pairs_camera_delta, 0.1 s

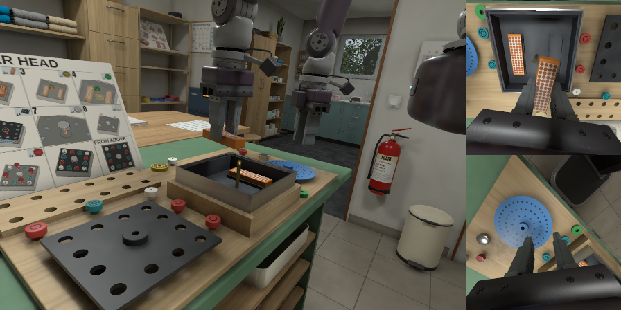R 180 -43 673, -10 95 28, 29 30 -91, 35. L -18 -45 530, -9 95 29, -73 14 -67, 29. Base. Camera 262, 9 -95 -28

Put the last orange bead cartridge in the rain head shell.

R: position x=+0 y=+0 z=+0 | L: position x=+7 y=+40 z=-32 rotation rx=+0.4 ry=-9.2 rz=-3.0 grip=-12
